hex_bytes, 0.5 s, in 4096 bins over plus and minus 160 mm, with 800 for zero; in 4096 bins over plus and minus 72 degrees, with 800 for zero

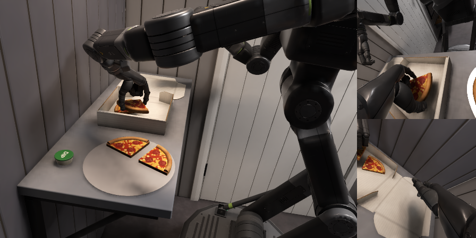R -1 326 1078, 0 100 0, -100 0 9, 0, tips 65 96 80, 23 80 105, 5 84 111, -13 78 106, -32 69 91. L -100 387 790, 1 100 1, -76 1 -65, 45, tips 15 -5 124, 15 -88 125, 6 -44 68, -10 -41 61, -21 -40 55. Base. Camera 1248, 6 47 88, 99 -12 0

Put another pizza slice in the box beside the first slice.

800800800800800800FFF8008008008008008008008008008008008008008008007E78019E18008017F9AE3800800800800800800800800800800800800800800800800800800
